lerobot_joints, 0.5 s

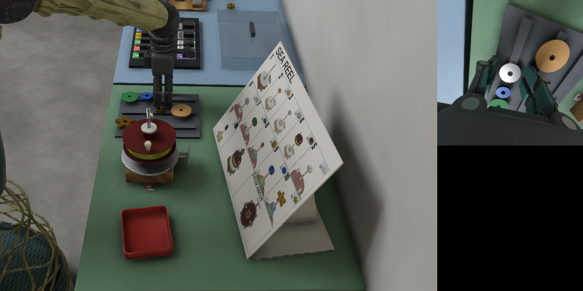R joints 140 -14 58 93 -32 -58 57, 538 335 31, 0 -1 -100, 29 -96 1, 52. Torso joints 416. Camera 926 -758 881, -15 73 -67, 97 25 6
{"j1.pos": 140.3, "j2.pos": -14.3, "j3.pos": 58.3, "j4.pos": 93.0, "j5.pos": -31.6, "j6.pos": -58.1, "j7.pos": 56.6, "grip.pos": 47, "t1.pos": 416.3}

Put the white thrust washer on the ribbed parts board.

{"j1.pos": 143.6, "j2.pos": -11.3, "j3.pos": 61.4, "j4.pos": 89.9, "j5.pos": -29.2, "j6.pos": -65.5, "j7.pos": 54.6, "grip.pos": 47, "t1.pos": 416.6}
